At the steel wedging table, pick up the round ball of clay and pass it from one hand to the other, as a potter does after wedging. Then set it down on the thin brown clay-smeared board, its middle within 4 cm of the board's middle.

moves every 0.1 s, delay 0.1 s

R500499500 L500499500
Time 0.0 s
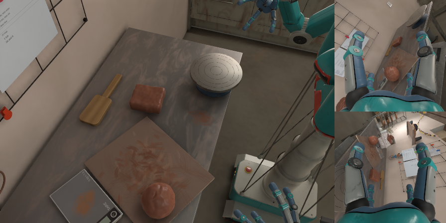C553 R575646462441511420424460551126t500427623i572500623m500572623r428500623e649698509 L555664306459509591591512540126t500573623i573500623m500427623r427500623e631694291

L495501501498500500500
L487504503495499499500
L479506506491498498500
L474508508487497497500
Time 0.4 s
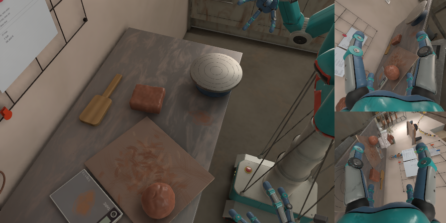C553 R575646462441511420424460551126t500427623i572500623m500572623r428500623e649698509 L551666307458514590590513541126t500573623i573500623m500427623r427500623e629694290

L472508508484497496500
L472507507483497495500
L473506507482496495500
L475506506482496496500
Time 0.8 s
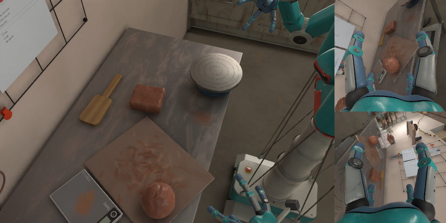C553 R575646462441511420424460551126t500427623i572500623m500572623r428500623e649698509 L538670310456537582590517541126t500573623i573500623m500427623r427500623e621689285

L476506506482496496500
L477505507483496496500
L477506507483497496500
L477506506482497496500
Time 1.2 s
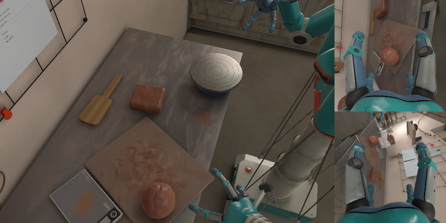C553 R575646462441511420424460551126t500427623i572500623m500572623r428500623e649698509 L527673313455560566589522541126t500573623i573500623m500427623r427500623e613682280

L477507506482496496500
L476508507482496496500
L475510508483496496500
L474512508483496496500
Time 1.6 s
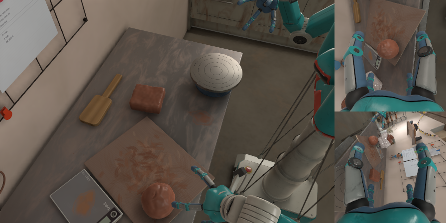C553 R575646462441511420424460551126t500427623i572500623m500572623r428500623e649698509 L516678316456578545588527539126t500573623i573500623m500427623r427500623e603673276

L474514508484497496500e469487507
L476514507486498497500
L480513507490498498500
L486510505493498499500
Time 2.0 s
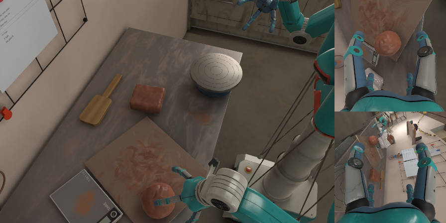C553 R575646462441511420424460551126t500427623i572500623m500572623r428500623e649698509 L505685319459588524588531536126t500573623i573500623m500427623r427500623e589666279

L492506503
L497501501499500500500
hold
hold
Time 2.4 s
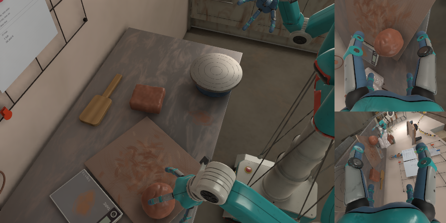C553 R575646462441511420424460551126t500427623i572500623m500572623r428500623e649698509 L502687320460589520588532536126t500573623i573500623m500427623r427500623e585666281

hold
hold
hold
L502498500
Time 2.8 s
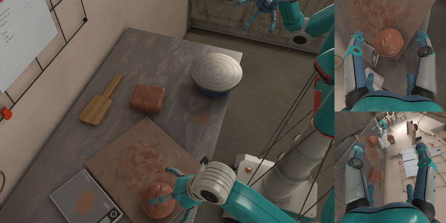C553 R575646462441511420424460551126t500427623i572500623m500572623r428500623e649698509 L502687320460589520588532536126t500573623i573500623m500427623r427500623e585665281

hold
hold
L500500500
L496506501
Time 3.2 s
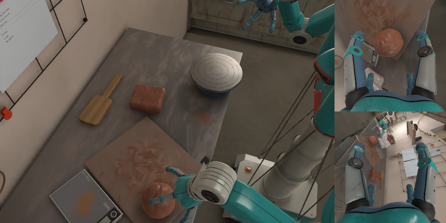C553 R575646462441511420424460551126t500427623i572500623m500572623r428500623e649698509 L502687320460589520588532536126t500573623i573500623m500427623r427500623e585665281

L491514503
L487525506
L484532508e493515515
L484534508e493516517
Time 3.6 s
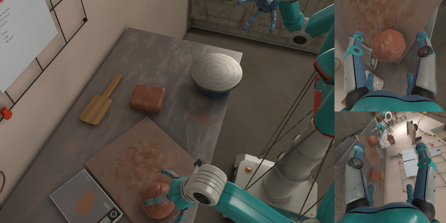C553 R575646462441511420424460551126t500427623i572500623m500572623r428500623e649698509 L498696322460589520588531536126t500573623i573500623m500427623r427500623e583668284

L485533508e493514516
L487529506e494511514
L490523505e495509512
L493516504
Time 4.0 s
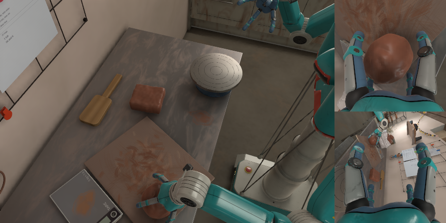C553 R575646462441511420424460551126t500427623i572500623m500572623r428500623e649698509 L491709324460589520588531536126t500573623i573500623m500427623r427500623e580674290

L496510503
L498504501
hold
hold
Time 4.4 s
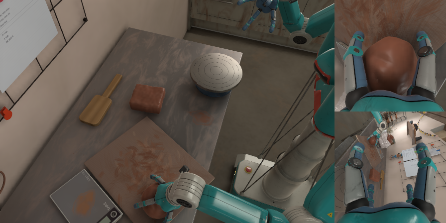C553 R575646462441511420424460551126t500427623i572500623m500572623r428500623e649698509 L489714325460589520588531536126t500573623i573500623m500427623r427500623e579675293

hold
Lt500492500i491500500m500509500r509500500
Lt500488500i488500500m500512500r512500500
Lt500489500i489500500m500511500r511500500
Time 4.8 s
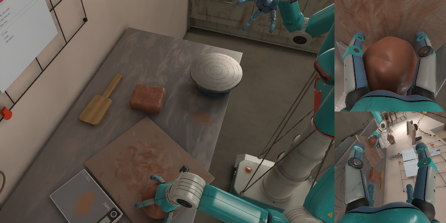C553 R575646462441511420424460551126t500427623i572500623m500572623r428500623e649698509 L489714325460589520588532536123t500568624i568500624m500432624r432500624e579675293

Lt500491499i490500499m500510499r510500499
Lt500494500i489500500m500511500r511500500
Lt500495500i489500500m500511500r512500500
Lt500494500i495500500m500501500r501500500
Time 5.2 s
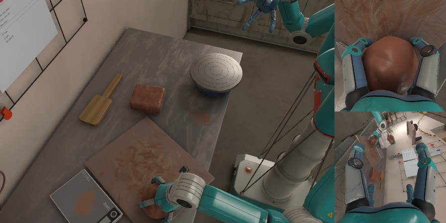C553 R575646462441511420424460551126t500427623i572500623m500572623r428500623e649698509 L489714325460589520588531536104t500558623i555500623m500441623r441500623e579675293

Lt500492500i495500500
Lt500494501i490500500m500512501r512500501
Lt500479500i466500495m500537497r537500497
Lt500463494i447500483m500556485r556500485
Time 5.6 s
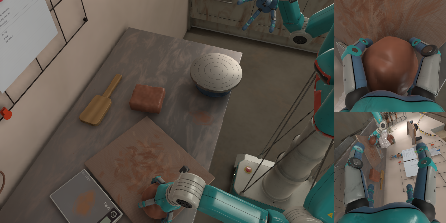C553 R575646462441511420424460551126t500427623i572500623m500572623r428500623e649698509 L489714325460589520588531536103t500558623i554500623m500441623r441500623e579675293

Lt500457491i442500477m500561479r561500479
R500500498 L501494501t500458490m500559478r560500478
R497502496502500500500 L502486503t500459490i444500476m500558478r559500478
R494505493503499499500 L504477508500501501500t500459489i444500475m500558476r559500476
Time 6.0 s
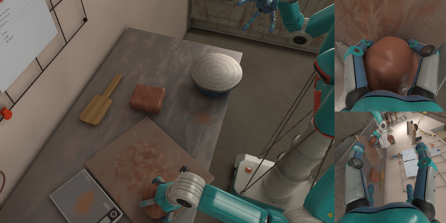C553 R574646462441511420424460550126t500427623i572500623m500572623r428500623e649698508 L489714326461590520588531536093t500553623i550500623m500447623r446500623e579675293

R493508491504499499500 L506467516500502501500t500458489i444500474m500558476
R491510487505499499500 L512461526500504501500r559500476e494495501
R487512485507498498500 L517465535500506501500t500460489i446500475m500557477r558500477
R485513483509497497500 L520473543500508501500t500462491i448500478m500555480r556500480
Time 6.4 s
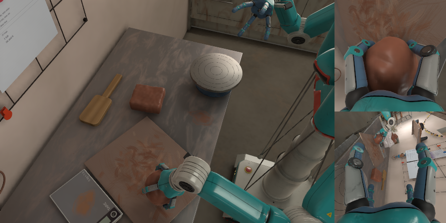C553 R570651457443518420422458546126t500427623i572500623m500572623r428500623e646697508 L493702334461589522589531532092t500552623i549500623m500447623r446500623e577673293

R485513483510498497500 L521481546500509500500t500464492i450500481m500553482r553500482
R486512484510498497500 L521485548500509500500t500466493i452500483m500551484r551500484e491506516
R487511485510497497500 L522489547500508500500t500467494i453500484m500549485r550500485
R487510485511497497500 L523492548500509500500i454500484r549500486
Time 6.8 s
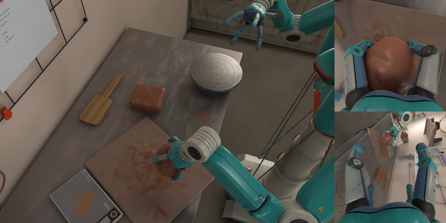C553 R562657450447532421418455536126t500427623i572500623m500572623r428500623e638693508 L501697355464590526593531520092t500552622i549500623m500447623r446500623e574674297

R488509485511498497500 L522495548500509500500t500467494m500549486
R488509485510498497500 L522498548501509501500e492510524
R489509485510497497500 L522501547501509501500i453500484m500550485r550500485
R489509485510497497500 L522504546500509500500t500466493i453500483
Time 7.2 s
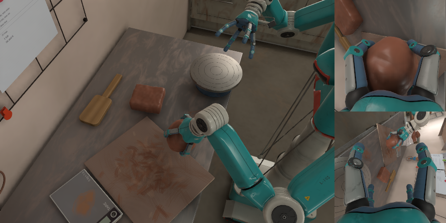C553 R556663443452547426415454526126t500427623i572500623m500572623r428500623e629688508 L510698376467589531594532508093t500553622i549500623m500446623r446500623e570678306

R488510486510497497500 L521506545500508500500i452500483m500550484
R489510486510498497500 L520509541500507500500e498511526
R490509486510498498500 L519512536500507500500
R491508487509498498500 L516513530500506500500
